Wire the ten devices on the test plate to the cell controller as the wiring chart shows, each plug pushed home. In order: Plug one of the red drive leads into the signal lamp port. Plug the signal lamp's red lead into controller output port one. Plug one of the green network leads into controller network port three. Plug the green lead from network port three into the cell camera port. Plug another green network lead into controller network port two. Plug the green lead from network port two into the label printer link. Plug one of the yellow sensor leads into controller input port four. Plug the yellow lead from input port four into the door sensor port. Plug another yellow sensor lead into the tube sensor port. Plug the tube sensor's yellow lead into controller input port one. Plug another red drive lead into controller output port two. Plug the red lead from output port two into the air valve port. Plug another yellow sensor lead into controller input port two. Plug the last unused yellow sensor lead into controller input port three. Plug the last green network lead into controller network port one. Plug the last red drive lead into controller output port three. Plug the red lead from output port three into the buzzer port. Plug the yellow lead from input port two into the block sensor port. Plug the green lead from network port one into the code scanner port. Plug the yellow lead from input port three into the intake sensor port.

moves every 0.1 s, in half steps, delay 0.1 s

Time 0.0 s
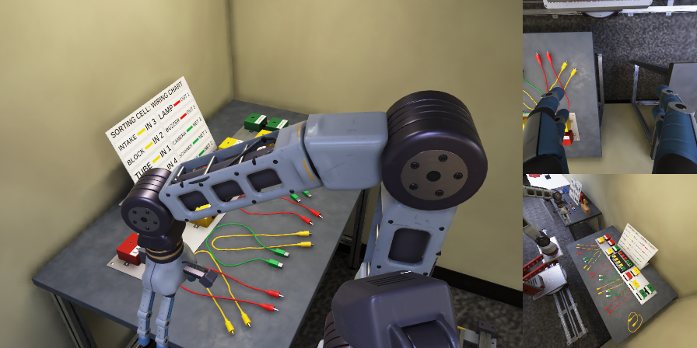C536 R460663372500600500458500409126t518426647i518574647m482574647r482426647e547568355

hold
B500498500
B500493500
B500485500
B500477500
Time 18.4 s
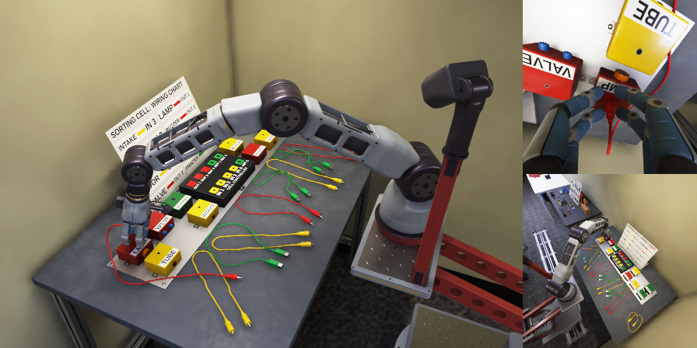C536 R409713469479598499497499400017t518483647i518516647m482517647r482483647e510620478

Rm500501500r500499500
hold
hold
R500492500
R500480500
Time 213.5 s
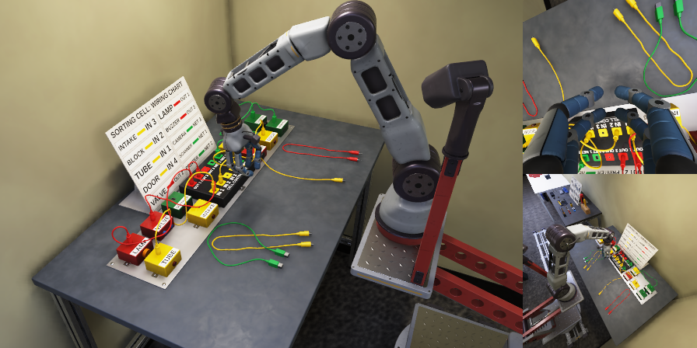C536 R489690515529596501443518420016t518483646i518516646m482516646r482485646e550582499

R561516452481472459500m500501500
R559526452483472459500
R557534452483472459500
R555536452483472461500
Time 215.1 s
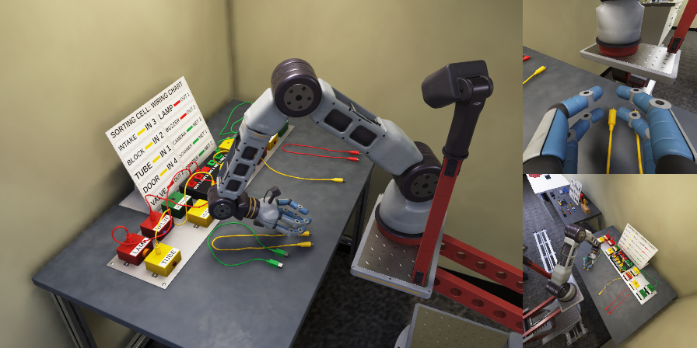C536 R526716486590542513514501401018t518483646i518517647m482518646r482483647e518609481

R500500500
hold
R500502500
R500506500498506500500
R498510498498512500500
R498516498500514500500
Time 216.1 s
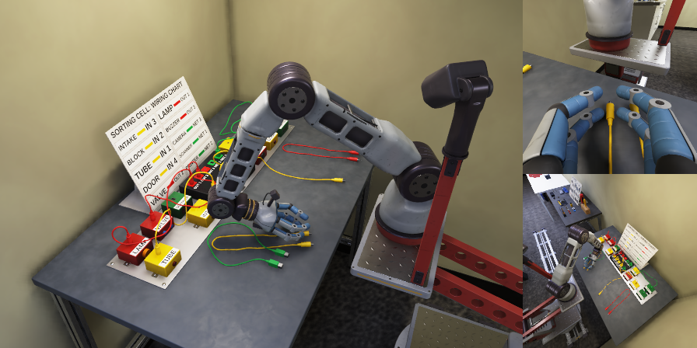C536 R525721485591542503503500400018t518483646i518517647m482518646r482483647e515612485

R500514500
hold
hold
Rt500501500i500498500m500499500r500502500
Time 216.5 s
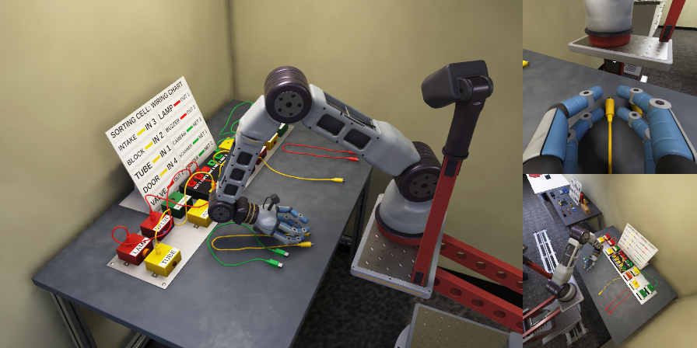C536 R525724485591542503503500400018t518483646i518517647m482518646r482483647e513615485

Rt500505500i500495500m500496500r500505500
hold
Rt500505500i500495500m500495500r500506500
Rt500505500i500495500m500495500r500506500
Rt500505500i500495500m500495500r500507499
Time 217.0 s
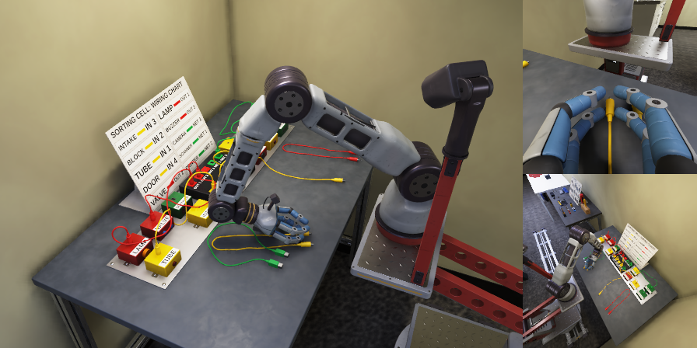C536 R525723485591542503503500400009t518488646i518513647m482514646r482485647e513615485

Rt500505500i500495500m500501500r500502499
Rt500505500i500495500m500501500
Rt500502500i500498500m500498499r500504499
Rt500499500r500504499
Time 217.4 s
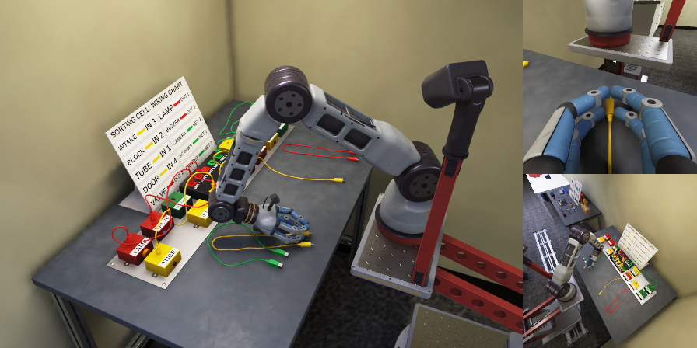C536 R525723485591542503503500400000t518493647i518508647m482514647r482485647e513614485

Rt500497499i500501499
Rt500497500i500503499m500497500
Rr500505499
R500498498m500496500
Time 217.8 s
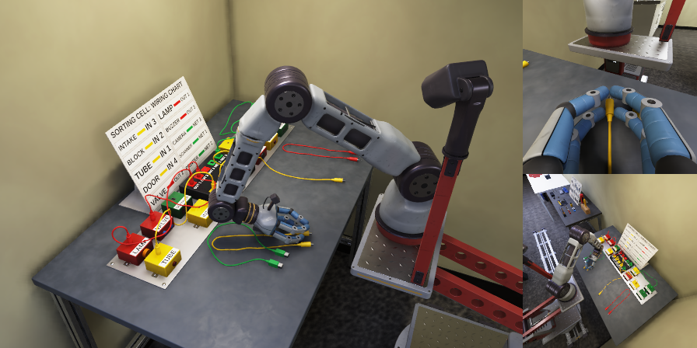C536 R525723485591542503503500400001t518491646i518508646m482513647r482485648e513615485

R500490500t500499500m500496499r500506498
R500474500r500507498
R500460500m500495498r500507498
R500460500m500494498r500507498
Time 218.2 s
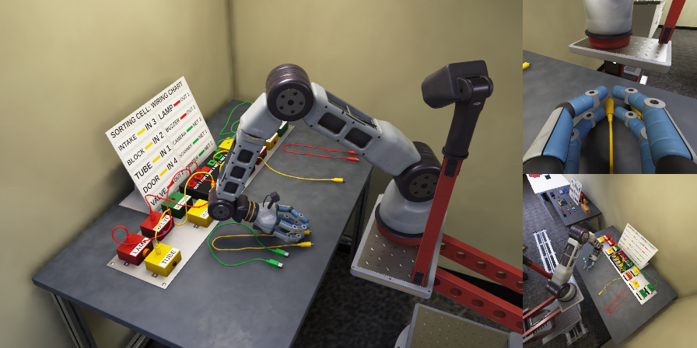C536 R525721485591542503503500400004t518490647i518510646m482513648r482486648e515612485

R500466500r500508498
R500480500m500493497r500508497
Rm500492497
Rr500509497
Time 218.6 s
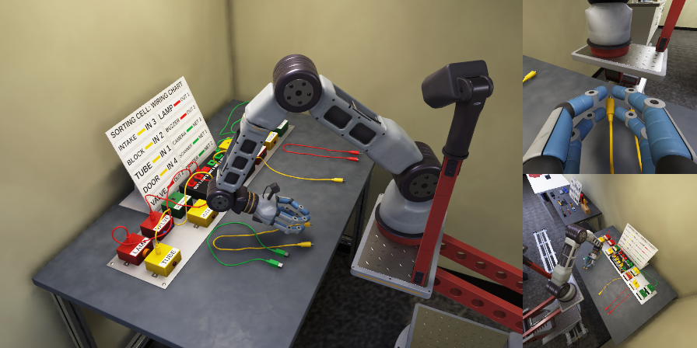C536 R525714485591542503503500400005t518490647i518510646m482513648r482487648e518607485

Rm500491496r500509496
R500500502500502502500
R496494506502504504500m500490496r500510496
R491484511505506510500
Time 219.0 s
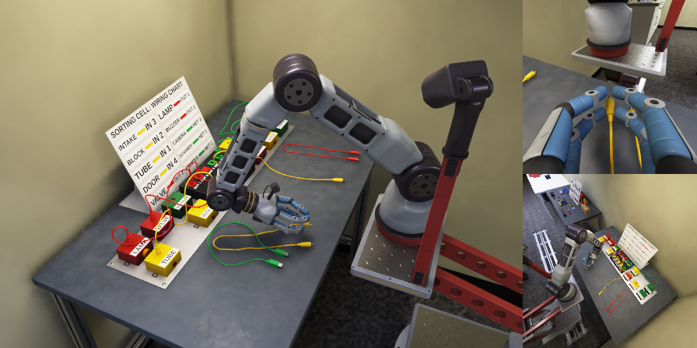C536 R525714485590543502502500400005t518490647i518510646m482513647r482488647e518607485

R483472521509510519500m500489496r500511496
R474460530514514527500
R467448540518518533500m500488496
R463442546520522537500r500512495
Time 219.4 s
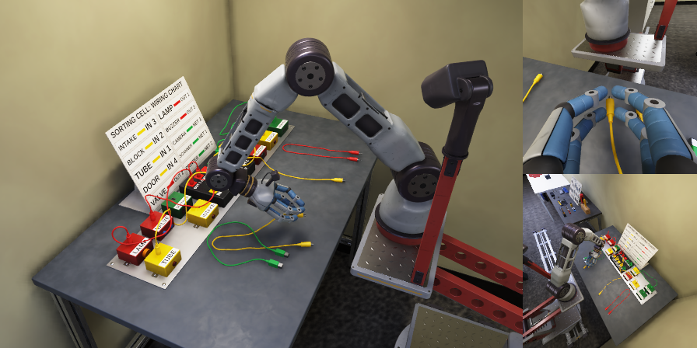C536 R520707490582557499493508401005t518490647i518510646m482513647r482488647e526600489

R461440548521522541500m500487495
R461442546521522541500
R461444546521522539500m500486495r500513495
R459448547521522539500
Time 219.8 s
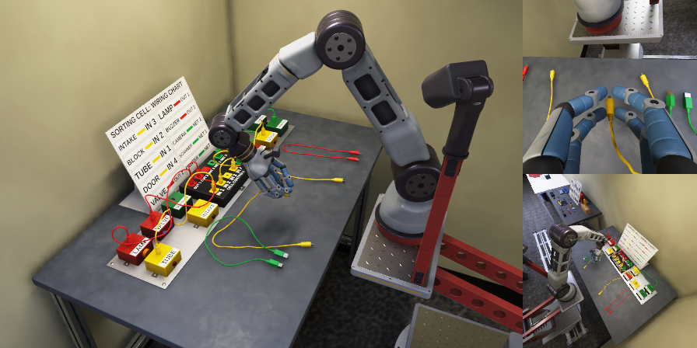C536 R511695501561579497472518406005t518490647i518510646m482513647r482488647e543586494

R455458551521522541500m500485494
R452472553521522541500r500514494
R448488557521522541500
R446498559521522541500m500485493r500515494
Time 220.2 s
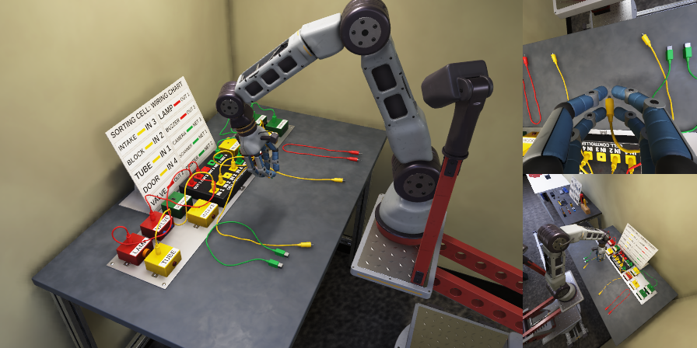C536 R500687512534594503450520416005t518490647i518510646m482513647r482488647e556578496

R444504560521522539500m500484493
R442506560523522542500
R440508560523522542500m500484493r500516493
R440510560521522541500m500483493
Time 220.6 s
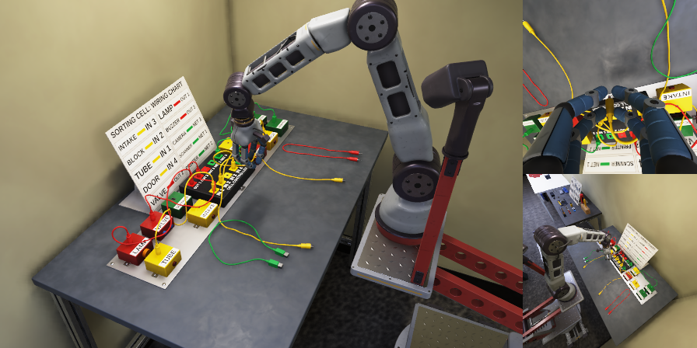C536 R487688526506599516431515429005t518490647i518510646m482512647r482487647e561576497

R442512560521522539500r500517493
R446516555520520537500m500483492
R455528543516516531500m500482492r500517492
R466540532513512523500r500518492
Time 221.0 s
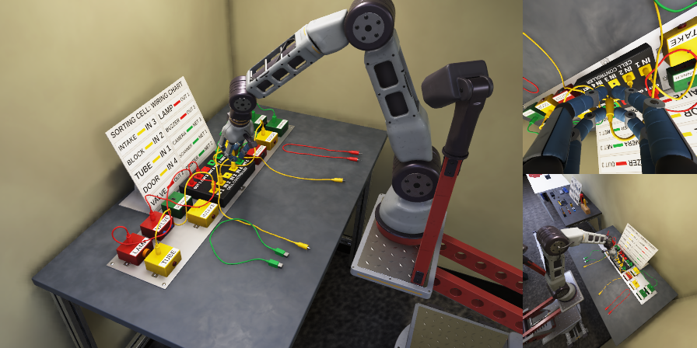C536 R474691539482594531418503443005t518490647i518510646m482512647r482488647e560577499

R481550519507506514500
R491550507504502506500m500481492
R498538502r500519492
R500526498m500481491
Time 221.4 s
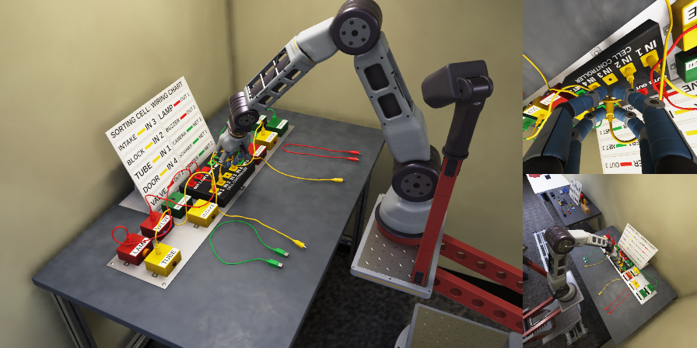C536 R470700543476590536415498447005t518490647i518510646m482512647r482488647e553580501

Rr500519491
Rm500480491r500520491
R500500500
hold
Rm500479490r500521490
R500502500
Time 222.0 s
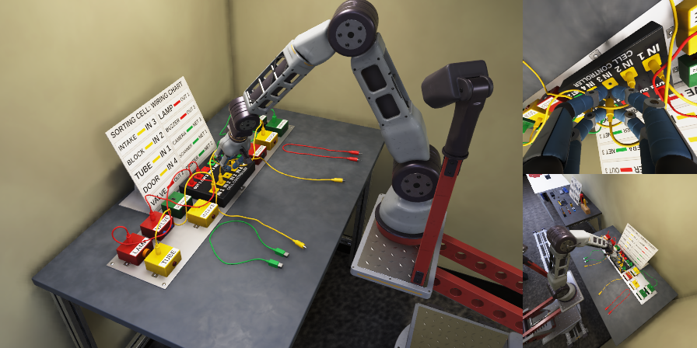C536 R470703543476590536415499447005t518490647i518510646m482512647r482488647e551582502

R500514500
R498526500r500522490
R498532500500498502500m500478490
R498532498r500522489
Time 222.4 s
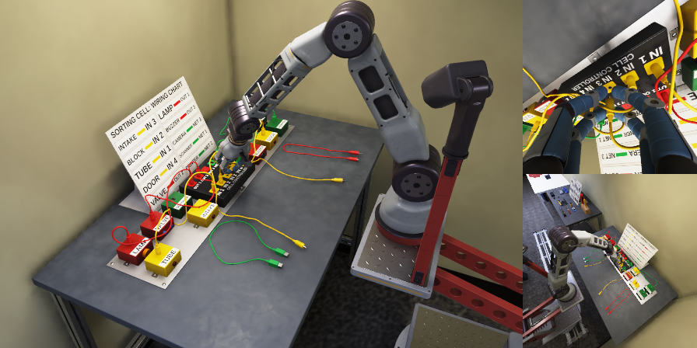C536 R470706543476590536415499447005t518490647i518510646m482512647r482488647e549583502

R500528500m500478489r500523489
R500524500
R500514500m500477489
R500510500
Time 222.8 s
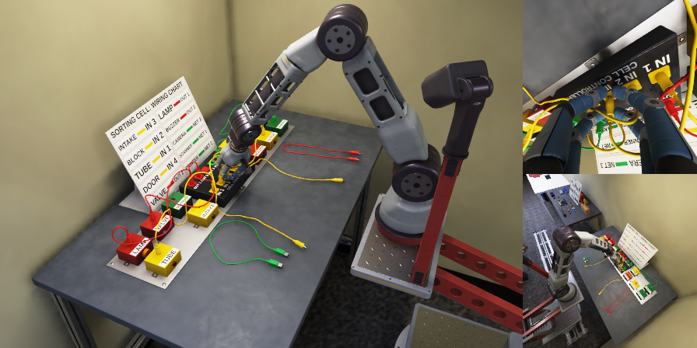C536 R470712543474590536416498446005t518490647i518510646m482512647r482488647e546585503

Rm500477489r500524488
hold
hold
Rr500525488
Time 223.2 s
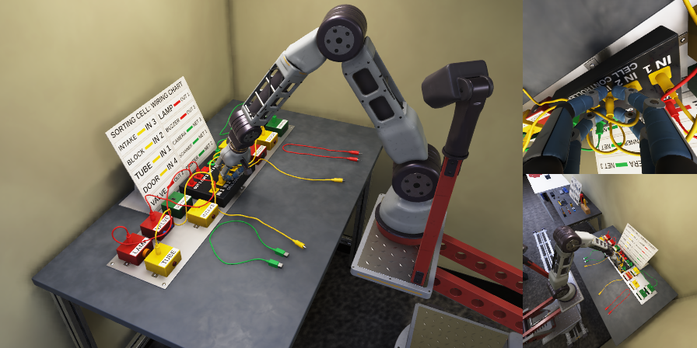C536 R469712543474590536416498446005t518490647i518510646m482512647r482488647e545585504

Rm500476488
hold
hold
Rr500526487
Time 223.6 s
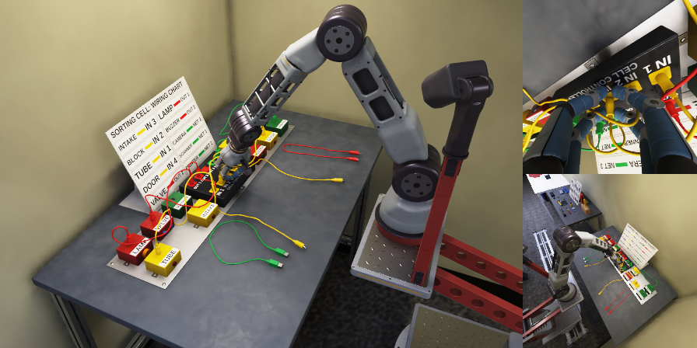C536 R469712543474590536416498446005t518490647i518510646m482512647r482488647e545585504

Rm500475488
hold
hold
Rr500527487
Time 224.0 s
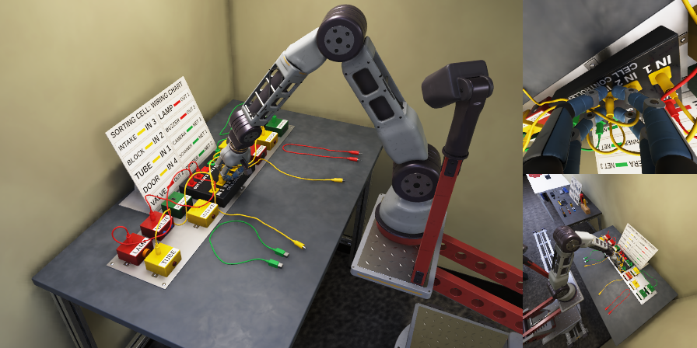C536 R469712543474590536416498446005t518490647i518510646m482512647r482488647e545585503

Rm500474487
hold
R502504500494500496500r500527486
R502502502485500489500r500528486
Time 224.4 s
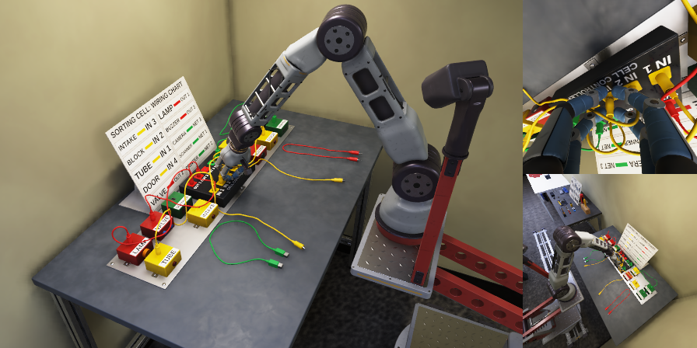C536 R470712543475590536416498446005t518490647i518510646m482512647r482488647e545585503

R500502504477500482500
R500504502475500482500m500473487
R500508500477500484500r500528486
R502514500485500491500
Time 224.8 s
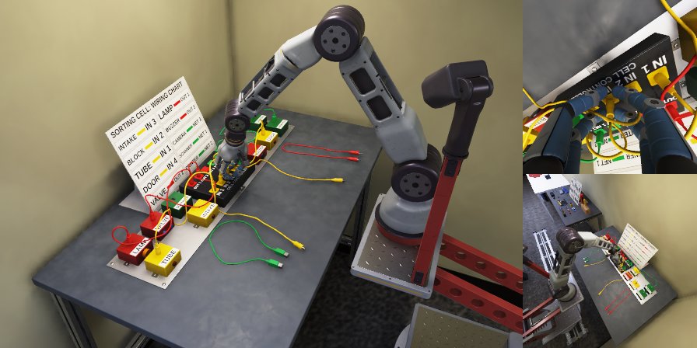C536 R470712543484596522416498446005t518490647i518510646m482512647r482488647e544586507

R502520498m500473486r500529485
R502522498m500472486
R502516500
R502512500r500529485
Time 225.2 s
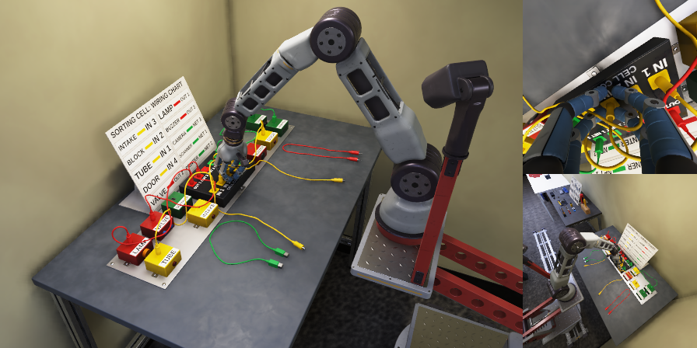C536 R470714543486597518416498446005t518490647i518510646m482512647r482488647e543588509

hold
Rm500471486r500530485
hold
Rm500471485
R500504500
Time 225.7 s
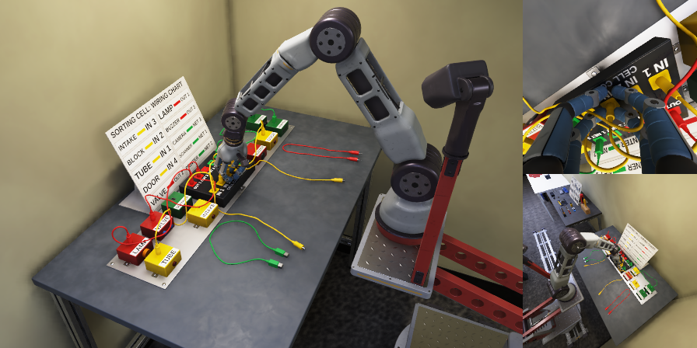C536 R470714543486597518416498446005t518490647i518510646m482512647r482488647e542588509

R500500502t500503500i500498500m500487495r500513495
Rt500505500i500496500m500495498r500505498
Rt500505500i500496500m500498499r500502499
Rt500505500i500495500m500498499r500502499
